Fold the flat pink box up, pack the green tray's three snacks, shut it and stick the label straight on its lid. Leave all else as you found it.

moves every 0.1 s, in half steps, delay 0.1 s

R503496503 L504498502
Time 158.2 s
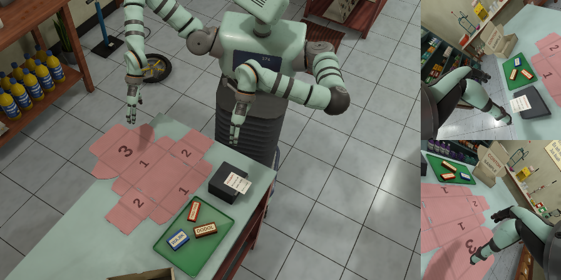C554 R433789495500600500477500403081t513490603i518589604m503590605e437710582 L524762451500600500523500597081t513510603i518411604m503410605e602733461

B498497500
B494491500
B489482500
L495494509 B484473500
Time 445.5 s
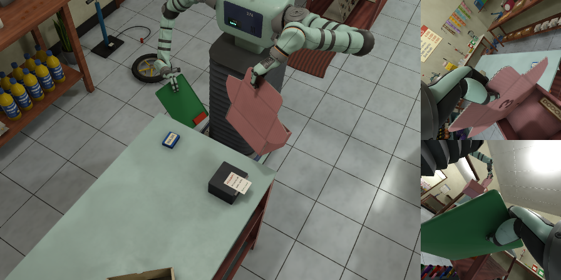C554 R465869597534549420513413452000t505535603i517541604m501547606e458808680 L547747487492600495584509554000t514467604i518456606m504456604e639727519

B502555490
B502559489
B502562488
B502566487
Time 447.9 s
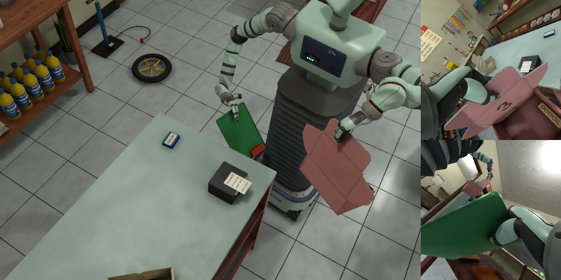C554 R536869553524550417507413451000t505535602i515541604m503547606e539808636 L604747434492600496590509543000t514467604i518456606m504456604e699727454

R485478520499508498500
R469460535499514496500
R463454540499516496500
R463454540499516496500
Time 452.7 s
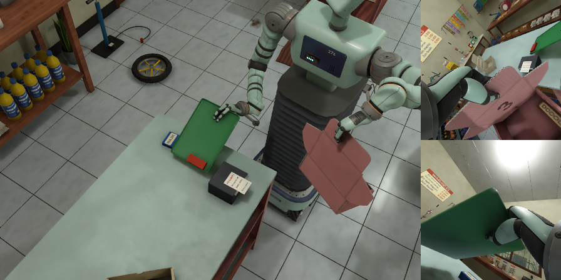C554 R511815504423526442470405497000t509536603i518544605m506548606e559828605 L604747434492600496590509543000t514467604i518456606m504456604e699727454

R504548512494490518500m499480488
R504546512494490518500i498489495m499481488
R504544512494490518500i499486493m503487493
R503540510494492515500
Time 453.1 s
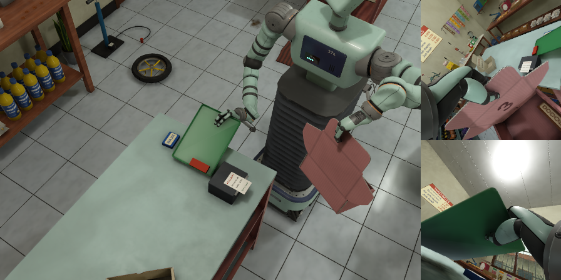C554 R512826507425513435484401499000t508535603i516543605m504547606e554826608 L604747434492600496590509543000t514467604i518456606m504456604e699727454

R502534506493496511500m501485491
R501532504493500511500i498488494m498481488
R503532503493500511500t509530482i497489495m498482489
R503532503493500508500m501487493
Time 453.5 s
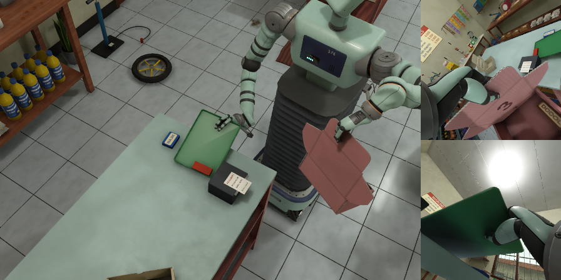C554 R513835507426502433493400504000t509535603i517544605m503546606e553827604 L604747434492600496590509543000t514467604i518456606m504456604e699727454

R501528504493500508500i498487493
R501514504i500483491
Ri499484492m503491496
Rt509530482i497490495
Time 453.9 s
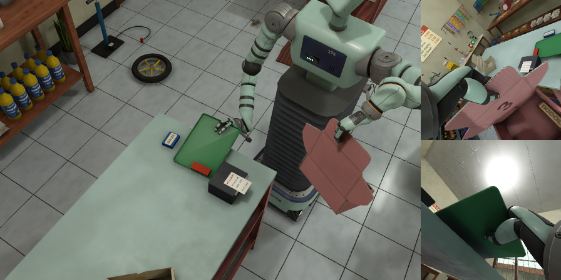C554 R513838508426499433495400506000t509535603i519544605m501546606e553827600 L604747434492600496590509543000t514467604i518456606m504456604e699727454

R500498503i498487494m503490495
hold
Rt508529483i496489495m503488493
Ri494492497m502487493
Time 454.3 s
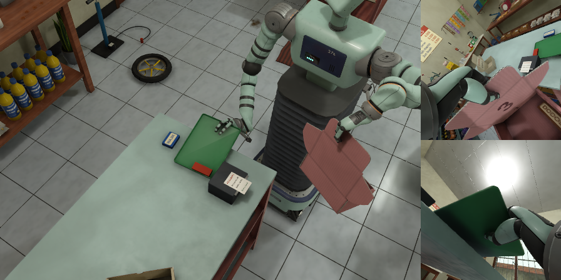C554 R513838508425499433495400506000t510536603i521544605m504547606e553827600 L604747434492600496590509543000t514467604i518456606m504456604e699727454

R498504501497502503500i495490496m501485492
R498514501495506504500i497485493m500484490
R498516501495508507500m502486492
R497516503495508507500
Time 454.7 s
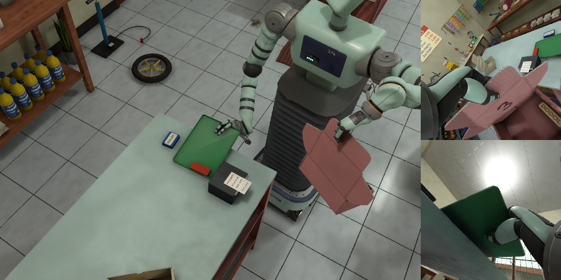C554 R512841508423495437499400510000t509536603i516545605m501546606e555828596 L604747434492600496590509543000t514467604i518456606m504456604e699727454

R498514501t507529484i499482491
R501512502496500501500t508529483i500481490m503490495
R503512503496500501500
R500512503t507529483i498484492
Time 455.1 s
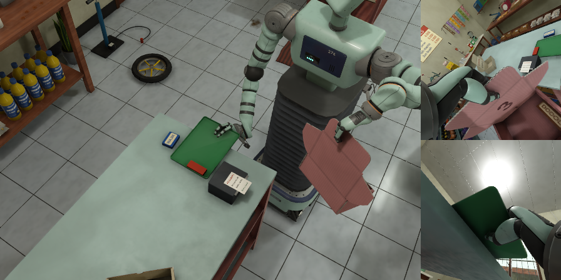C554 R512844508422492438500401512000t509535603i518544605m501546606e556828591 L604747434492600496590509543000t514467604i518456606m504456604e699727454

hold
R501500502500500500500
Rt506529484i497485493 Lt503483493i498512495m499504499
hold
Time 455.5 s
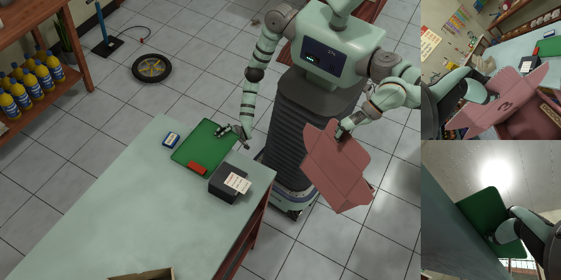C554 R512846508422492438501401512000t509535603i520544605m501546606e556828589 L604747434492600496590509543000t514467604i518456606m504456604e699727454

Rt504523489i497489495m502492496
Rt501508497i498496498m501497499
Rt500499500i499500500m500501500 Li500513495m501502499
Rt500499500i500501500m500501500
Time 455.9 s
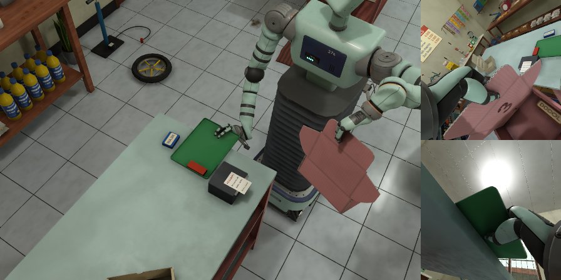C554 R513845508422492438501401512000t509534603i520545605m501547606e556828590 L604747434492600496590509543000t514467604i516456606m503457604e699727454

Rt500499500i500502500m499502500
Rt500499500i500503500m499502500 Lt502483493i502514494
Rt501495500i500506500m500506500
Rt503487500i499511500m501510499
